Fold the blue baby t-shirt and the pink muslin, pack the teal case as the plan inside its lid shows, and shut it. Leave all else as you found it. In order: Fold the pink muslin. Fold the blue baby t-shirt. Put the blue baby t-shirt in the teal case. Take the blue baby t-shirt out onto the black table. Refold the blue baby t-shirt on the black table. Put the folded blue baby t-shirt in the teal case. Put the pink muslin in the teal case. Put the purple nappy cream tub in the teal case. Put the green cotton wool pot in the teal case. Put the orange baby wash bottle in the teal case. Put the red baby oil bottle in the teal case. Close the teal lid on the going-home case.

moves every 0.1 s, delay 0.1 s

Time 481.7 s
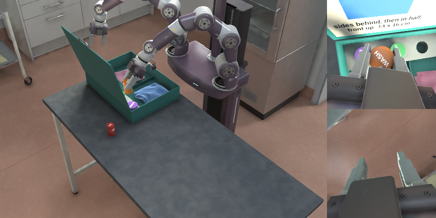C541 R399798727478597495406477475060e473711721 L446791626444580478465501593041e538710641

L467500542500507501500
L468501540501507501500
L468506537501506501500
L470513531501505501500
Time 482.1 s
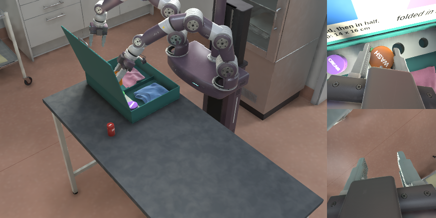C541 R399798727478597495406477475060e473711721 L432792642443580484473501596041e527716646

L474523522
L480532515
L489531507
L497523502
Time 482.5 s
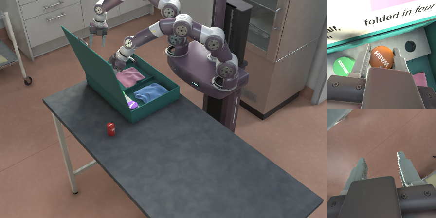C541 R399798727478597494406477475060e473711721 L422804651443581486476500597041e517726650

L501512500
hold
hold
hold
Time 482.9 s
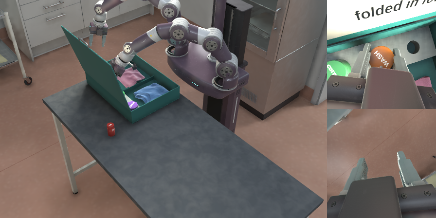C541 R399798727478597494406478475060e473711721 L422809651442580486476500597041e516728650

L501500501
L501501501
L501503501
L501504501
L501504501
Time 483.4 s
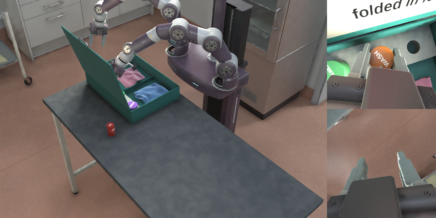C541 R399798727478597494406478475060e473711721 L422810652442580486476500597041e516729650

L501504501
L501503500
L501502500
hold
